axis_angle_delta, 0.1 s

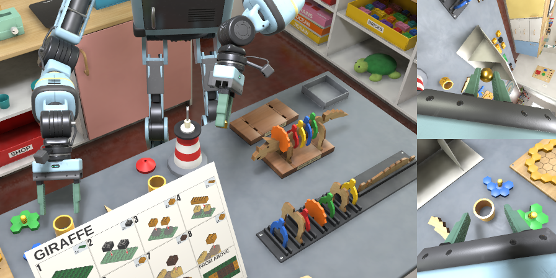R 746 -354 67, 69 -2 -72, -2 -100 0, 70. L 704 45 286, 68 -21 -70, 61 -35 71, 24. Base. Camera 1559 -94 1064, -72 9 -69, 11 99 2

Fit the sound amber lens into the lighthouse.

right position: 2.0 0.5 -2.7; rotation: -0.52 -0.79 -0.31 0.1
left position: 0.0 0.0 0.0; gripper: 0.0
base: 0.0 0.0 0.0
